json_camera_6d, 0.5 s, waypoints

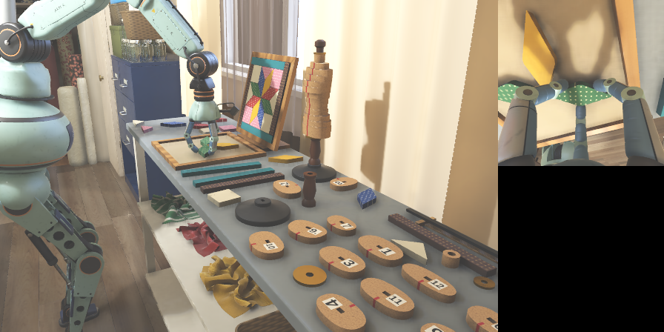R -132 -55 1269, 1 94 33, -45 30 -84, 45, tips 0 -31 147, 26 15 146, -27 15 146. Base. Camera 394, -1 -94 -33
{"arm": {"position": [-0.132, -0.055, 1.269], "rotation": [0.894, 0.144, -0.424, -0.448, 0.298, -0.843], "gripper": 0.045, "thumb": [0.000, -0.031, 0.147], "index": [0.026, 0.015, 0.146], "middle": [-0.027, 0.015, 0.146]}, "base": [0.000, 0.000, 0.000]}

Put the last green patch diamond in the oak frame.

{"arm": {"position": [-0.132, -0.052, 1.270], "rotation": [0.899, 0.140, -0.416, -0.439, 0.302, -0.847], "gripper": 0.055, "thumb": [0.000, -0.035, 0.147], "index": [0.031, 0.018, 0.146], "middle": [-0.031, 0.018, 0.146]}, "base": [0.000, 0.000, 0.000]}
